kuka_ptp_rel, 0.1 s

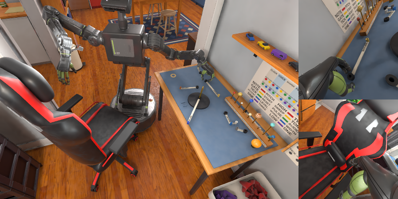R joints -1 120 8 136 83 -50 61, 380 -290 910, 0 0 -100, 100 0 0, 96, tips 15 -12 123, 21 106 124, 4 106 125, -13 107 122, -28 104 102. L joints -42 22 80 116 36 -83 30, 67 663 729, 7 -1 -100, -19 -98 0, 36, tips 15 -21 124, 24 -72 125, 6 -72 125, -10 -40 66, -21 -39 59. Torso joints 258. Base. Camera 1136 338 1604, -67 -9 -74, -13 99 -1

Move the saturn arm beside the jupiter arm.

L: GRIP(28.7)
L: SET_index({index_x -0.2, index_y 1.5, index_z 0.0})
